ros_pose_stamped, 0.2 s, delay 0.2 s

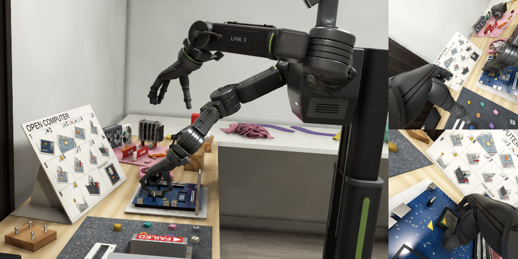R 548 105 31, 1 1 -100, 100 0 1, 29, tips 13 11 90, 13 68 91, 5 37 62, -9 34 55, -18 33 49. L 494 295 351, 0 0 -100, -87 50 0, 81, tips 13 10 103, 18 -89 104, 3 -90 105, -11 -90 102, -24 -88 86. Base. Camera 396 1416 513, 3 -98 -20, -100 -5 6
right_pose: {position: {x: 0.5480, y: 0.1049, z: 0.0313}, orientation: {x: 0.708, y: 0.706, z: 0.007, w: 0.002}}
right_gripper: {position: 0.0291}
right_thumb: {thumb_x: 0.0128, thumb_y: 0.0108, thumb_z: 0.0905}
right_index: {index_x: 0.0129, index_y: 0.0680, index_z: 0.0914}
right_middle: {middle_x: 0.0050, middle_y: 0.0368, middle_z: 0.0623}
right_ring: {ring_x: -0.0087, ring_y: 0.0343, ring_z: 0.0547}
right_little: {little_x: -0.0180, little_y: 0.0334, little_z: 0.0486}
left_pose: {position: {x: 0.4938, y: 0.2953, z: 0.3508}, orientation: {x: -0.500, y: 0.866, z: -0.002, w: 0.000}}
left_gripper: {position: 0.0806}
left_thumb: {thumb_x: 0.0127, thumb_y: 0.0104, thumb_z: 0.1033}
left_index: {index_x: 0.0177, index_y: -0.0891, index_z: 0.1042}
left_middle: {middle_x: 0.0033, middle_y: -0.0896, middle_z: 0.1052}
left_ring: {ring_x: -0.0105, ring_y: -0.0901, ring_z: 0.1021}
left_little: {little_x: -0.0237, little_y: -0.0879, little_z: 0.0857}
base: {forward: 0.0000, left: 0.0000, turn_left: 0.000}

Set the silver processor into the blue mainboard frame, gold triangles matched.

right_pose: {position: {x: 0.5490, y: 0.1036, z: 0.0330}, orientation: {x: 0.708, y: 0.706, z: 0.007, w: 0.003}}
right_thumb: {thumb_x: 0.0127, thumb_y: 0.0107, thumb_z: 0.0903}
right_index: {index_x: 0.0125, index_y: 0.0680, index_z: 0.0913}
right_middle: {middle_x: 0.0050, middle_y: 0.0371, middle_z: 0.0617}
right_ring: {ring_x: -0.0087, ring_y: 0.0343, ring_z: 0.0549}
right_little: {little_x: -0.0176, little_y: 0.0335, little_z: 0.0493}
left_pose: {position: {x: 0.4937, y: 0.2951, z: 0.3507}, orientation: {x: -0.500, y: 0.866, z: -0.002, w: 0.000}}
base: {forward: 0.0001, left: -0.0002, turn_left: 0.000}
